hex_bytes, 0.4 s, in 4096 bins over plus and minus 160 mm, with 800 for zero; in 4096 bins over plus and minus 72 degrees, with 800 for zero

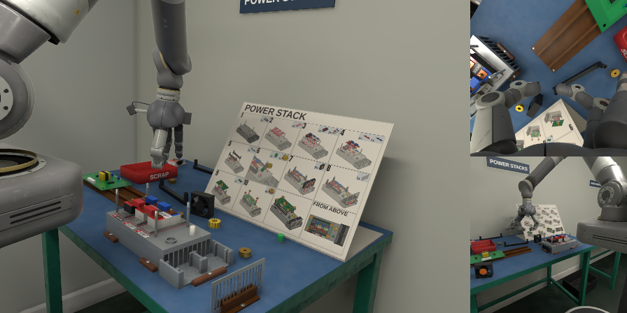R -184 272 976, -9 100 -2, 1 2 100, 26, tips 0 -26 158, 30 124 157, 0 23 160, -30 121 160. Base. Camera 391, 1 24 97, 100 -6 0

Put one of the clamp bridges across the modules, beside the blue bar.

8C0D4396479F7C2537D558008008008008008008008008008007F180D800800800
